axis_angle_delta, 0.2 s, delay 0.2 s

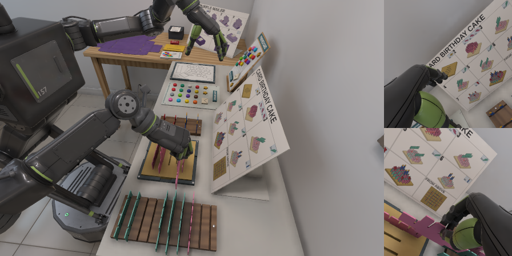R 574 -109 144, 10 4 -99, 99 14 11, 0, tips 15 40 124, 23 52 125, 6 53 125, -10 42 56, -22 42 51. L 580 190 322, 0 0 -100, -100 0 0, 96, tips 15 12 123, 21 -106 124, 4 -106 125, -13 -107 122, -28 -104 102. Base. Camera 667 -439 591, -13 70 -70, 97 22 5

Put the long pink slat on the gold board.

right position: -5.0 6.4 -2.9; rotation: 0.89 0.46 -0.02 1.1; gripper: 0.0; thumb: 0.2 1.2 -0.5; index: -0.2 -0.7 -0.3; middle: 0.0 -0.5 -0.3; ring: 0.0 0.0 0.0; little: 0.0 0.0 0.0
left position: 0.0 0.1 0.0
base: 0.0 0.0 0.0
